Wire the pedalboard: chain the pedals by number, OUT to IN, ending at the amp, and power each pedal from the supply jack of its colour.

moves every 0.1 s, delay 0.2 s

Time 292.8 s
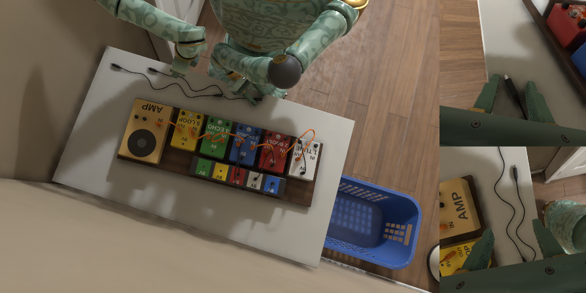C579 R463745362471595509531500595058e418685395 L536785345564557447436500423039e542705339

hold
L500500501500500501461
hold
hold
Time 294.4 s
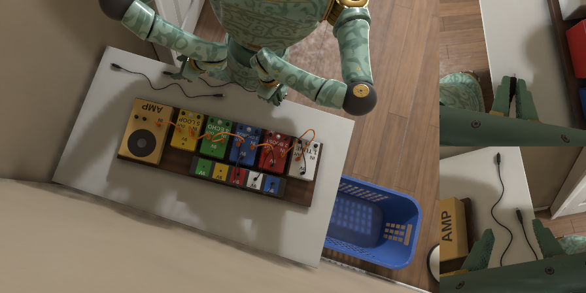C579 R459762368435573521531500595058e436684376 L553777340528593476436500423010e598707319

R498524506503500511500 L516497496508500511500
R498526505502500508500 L511498497506500508500
R499528503502500504500 L506499499504500504500
R499524501501500501500 L502499499501500502500
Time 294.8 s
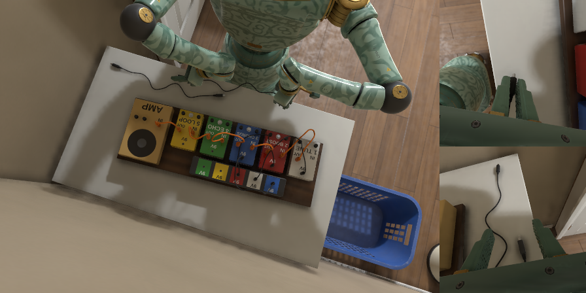C579 R457772370423559524531501595058e446692366 L560776338512599490436500423010e622715324

R499512501500500500500
L500499501500500500500
hold
hold
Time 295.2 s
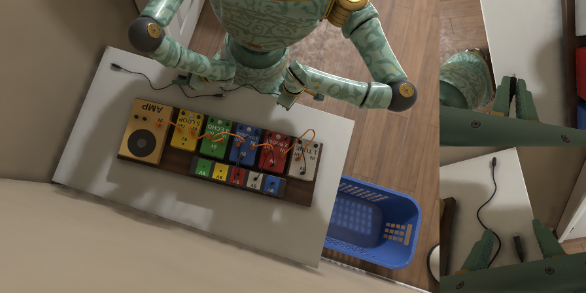C579 R457779371422558525531500595058e448697364 L561775338511599491436500423010e624715325

R500500500 L500500500
R501500500500500500465
R502501500
R503502500
R504503501
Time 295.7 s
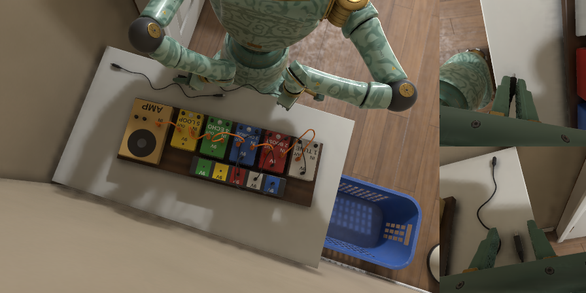C579 R458779370422558525530500595023e448698363 L561776338511599491436500423010e624715325

R504504501
R504504500
R504504500
R504503500
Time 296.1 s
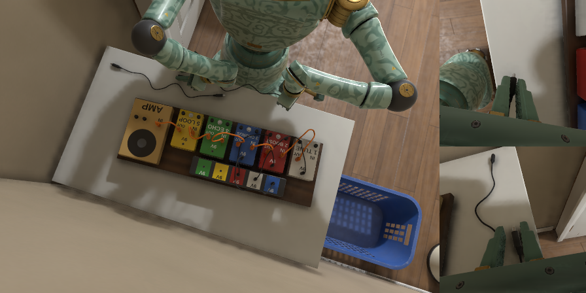C579 R459781370422558525531500595023e450699362 L561776338511599491436500423010e624715325

R503504500
R501505500
R500505500
R500505501e497508499
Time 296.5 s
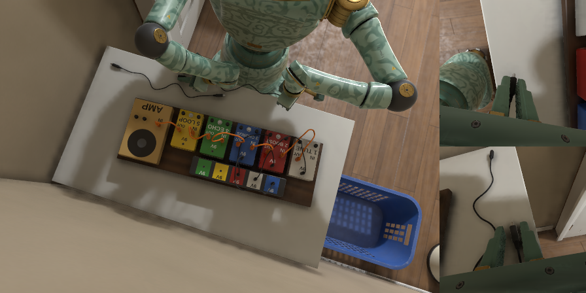C579 R460783370422558525531500595023e451701361 L561776338511599491436500423010e624715325

R500505501
R500505500
R500500500
hold
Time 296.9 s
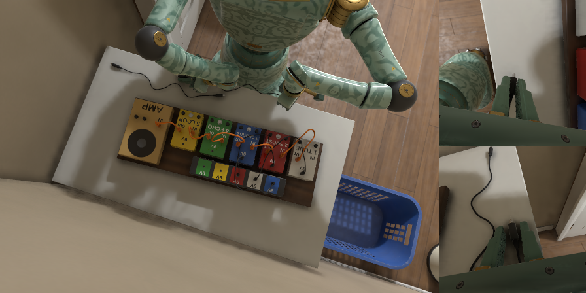C579 R460784370422557525530500595023e451703361 L561775338511599491436500423010e624715325

L500500500
hold
hold
hold
R500500500500500500477
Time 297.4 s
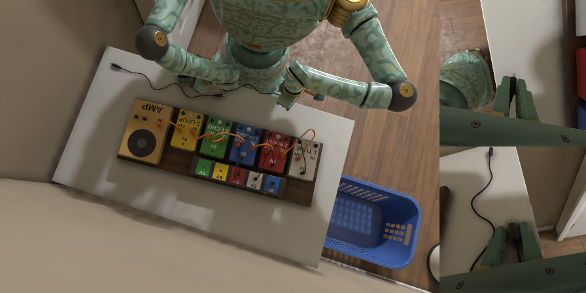C579 R460784370422557525530500595023e451703361 L561776338511599491436500423010e624716325

hold
hold
hold
R501495500499500498500 L499495500501500501500
R504475495497498491500 L496477497503498504500
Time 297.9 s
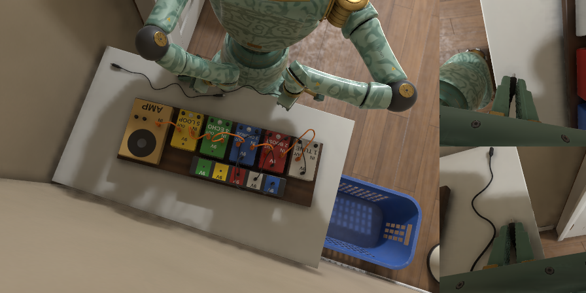C579 R460784370422557525530500595010e451703361 L561776338511599491436500423010e624716325

R506455489496497484500 L493460493505497507500
R507446487496496482500e462461533 L492453493506497508500
R508447486495495482500e466470535 L491454492507497509500
R511450483496495482500e469477533 L490456490507496509500
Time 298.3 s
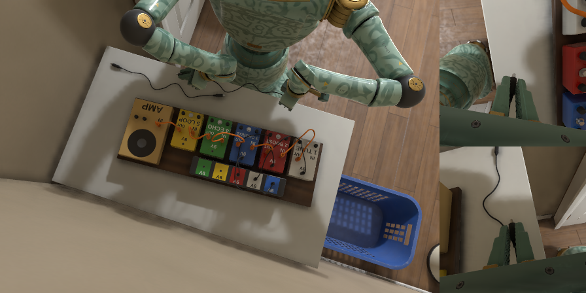C579 R463768366434573518526500596010e439690371 L558761335502600498439500421010e628708327

R515452480496494481500 L487458489507496509500
R520456475496492479500 L483461486507496510500
R525459471497491478500 L480463485507496511500
R528462469498490478500 L478466484507496511500
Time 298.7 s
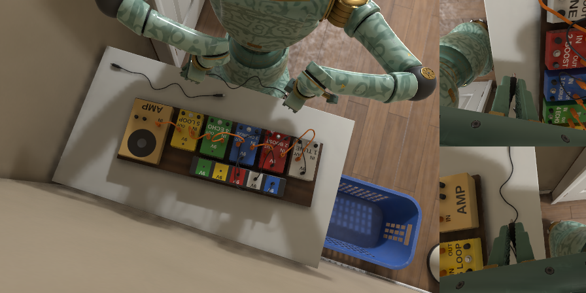C579 R469748357458591507517500599010e429683383 L552743329488599509444500417010e629702329

R530463468498490477500 L477467483507496512500
R531464468499490476500 L477468484506496512500
R531464467500489476500 L477467484506496512500
R531464468501489476500e510514483 L477467483506496512500
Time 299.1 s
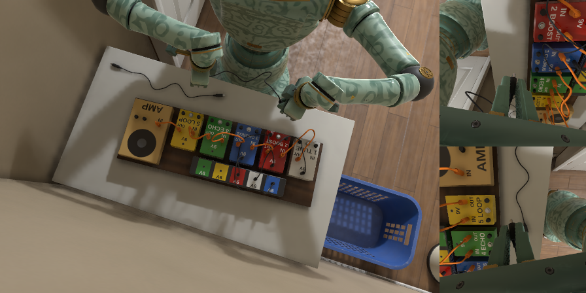C579 R481731342491600501503500600010e428685383 L542728322471594518449501414010e624699327

R529467471501491478500 L479470484506496511500
R517481482500495487500 L488482491
hold
R501499501
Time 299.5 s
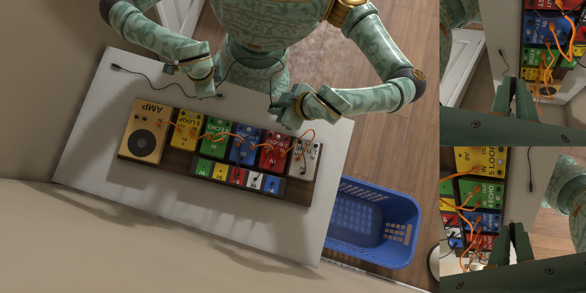C579 R492719330519598502490500600010e432689377 L534717316457587524453501412010e619698325

hold
hold
hold
hold
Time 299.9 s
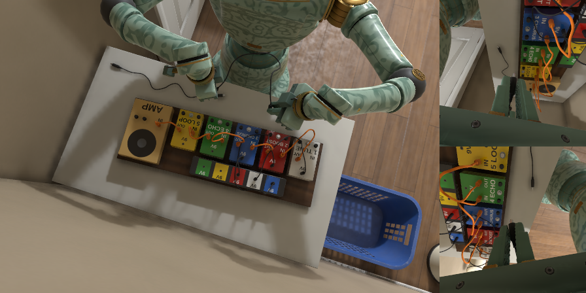C579 R492719330519598501490501599010e432689377 L534716316457587523453501412010e619698325

R501500500 L501500500
hold
hold
hold
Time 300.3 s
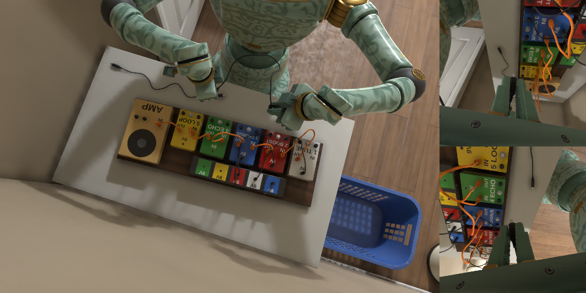C579 R492719330519598501490501599010e432689376 L534717316457587523453501412010e619698325

hold
hold
B500501498
B503505489
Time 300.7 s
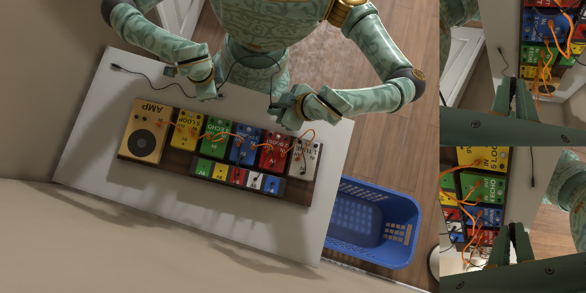C579 R492719330519598501490501599010e432689376 L534717316457587523453501412010e619698325

B508513472
B512521456
R500500499 B515526444
B517528439
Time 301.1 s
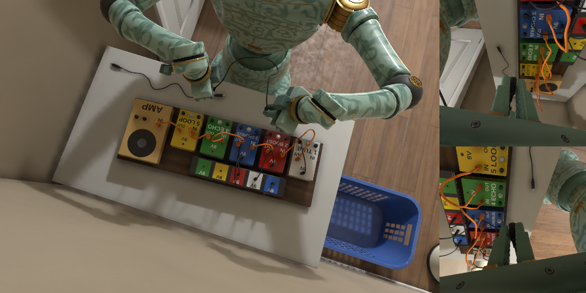C579 R488719330519598500498501600010e432689381 L528717312459587526447501415010e614698315

B517527440
B514523449
B510517463
L500499502500500501500 B505509480
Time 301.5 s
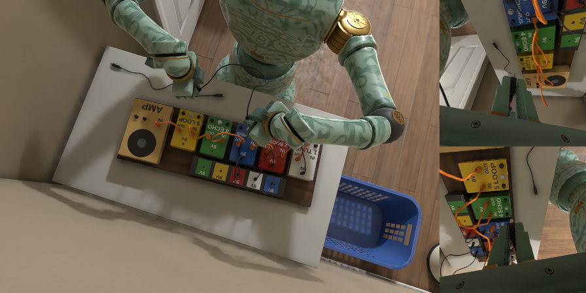C579 R477719331519598496515501599010e431689391 L514717307465587534432501426010e599698295

hold
hold
hold
hold
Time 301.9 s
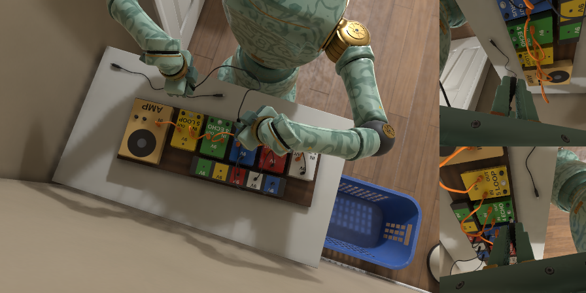C579 R475719332519598496519501598010e431689393 L511717306465587535430500429010e595698291

R501499496500499499500 L498500497500501500500
R507499477499496492500 L485503483500505500500
R514500455498492485500 L471507467500509500500
R516502444498491481500 L464511458500511501500
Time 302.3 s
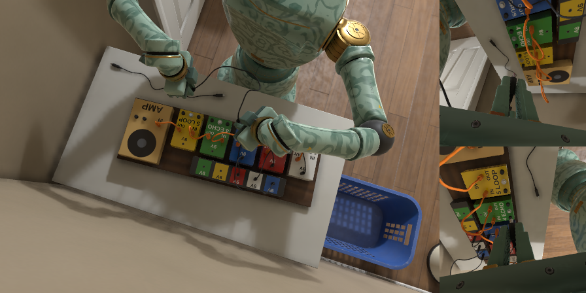C579 R477718328524597496516500599010e433691390 L509717303466587536427500431010e592698291

R516503445499491481500 L464512459500511501500
R516509454498493484500 L468516466500509501500
R515517462498495487500e538526467 L473522474500507502500
R512530473499496491500e529532475 L479533483501505502500e463521509
